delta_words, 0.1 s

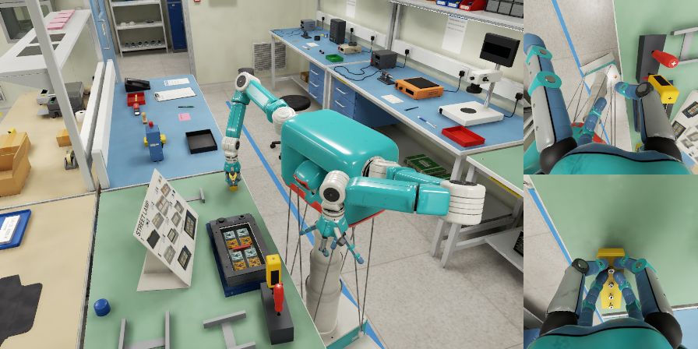R -167 1032 1589, -1 100 1, -77 -1 64, 14, tips 0 -13 123, 14 0 123, 0 14 123, -14 0 123. L 175 760 810, 1 100 1, -63 1 -78, 22, tips 0 18 123, 95 0 110, 0 -18 124, -96 0 108. Base. Camera 1071, -1 53 85, 100 3 0

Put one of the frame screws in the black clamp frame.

R down 1 tipaway 0 close 8t500505500i495500500m500495500r505500500 L right 0 open 1t500499500i502500498m500500500r501500500 B500500500
